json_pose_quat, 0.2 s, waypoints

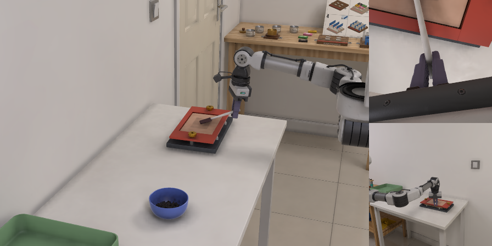R 676 -382 74, 10 4 -99, 46 -89 1, 8. Base. Camera 277 1358 825, 30 -86 -41, -95 -33 0
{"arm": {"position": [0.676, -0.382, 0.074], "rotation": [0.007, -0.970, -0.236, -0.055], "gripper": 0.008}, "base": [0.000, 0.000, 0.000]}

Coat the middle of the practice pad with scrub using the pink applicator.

{"arm": {"position": [0.675, -0.350, 0.074], "rotation": [0.007, -0.971, -0.236, -0.045], "gripper": 0.000}}
